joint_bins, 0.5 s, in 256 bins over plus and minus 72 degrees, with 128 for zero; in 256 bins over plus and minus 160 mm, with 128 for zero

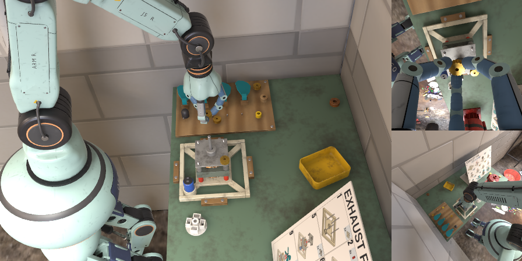R joints 3 2 125 1 43 50, 351 -19 182, 2 0 -100, 58 -81 1, 18, tips 0 -17 146, 14 9 146, -16 9 146. Torso joints 275. Base. Camera 215 -779 1035, 8 64 -77, 96 -25 -10

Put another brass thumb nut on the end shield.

151 128 143 134 114 103 6 128 128 128 128 128 128 128 128 128 128 128 128 128
